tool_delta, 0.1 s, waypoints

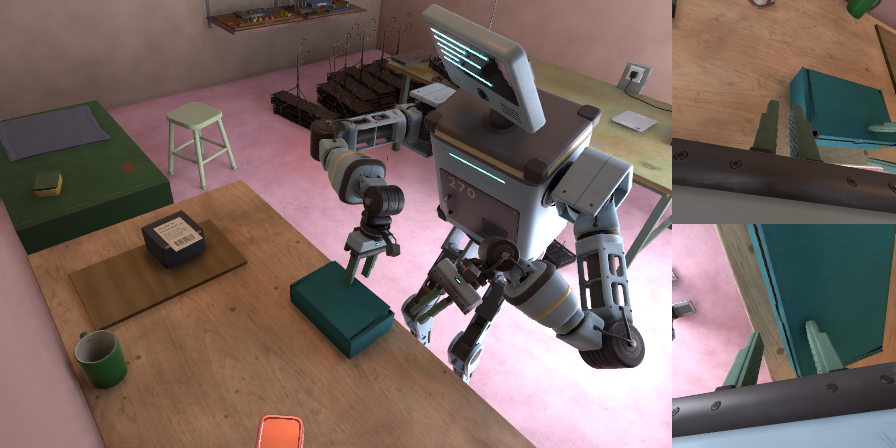R 96 796 788, -20 97 -16, -74 -26 -62, 48. L 218 750 633, -75 57 -34, -53 -21 82, 13. Base. Camera 1772, 3 63 78, 100 -5 0

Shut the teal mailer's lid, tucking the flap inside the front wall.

R499496502501500500503 L500500500500501501500 B500500500
